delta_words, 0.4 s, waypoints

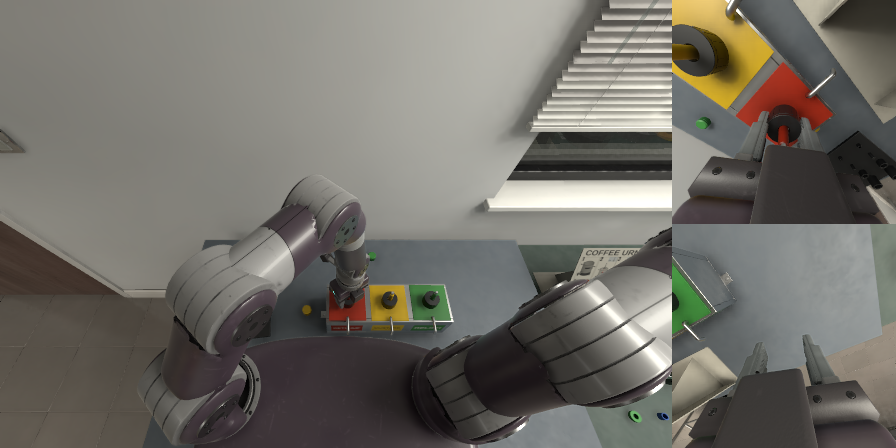R 438 750 163, 1 100 1, 96 0 -28, 52. L 33 807 305, -1 100 -1, -83 -2 -55, 42. Base. Head 0 55. Camera 1734, 0 82 57, 100 0 0

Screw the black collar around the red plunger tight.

R right 1 tipaway 0 L right 3 down 1 near 1 cw 47 tipright 1 close 4 B500500500 E501500
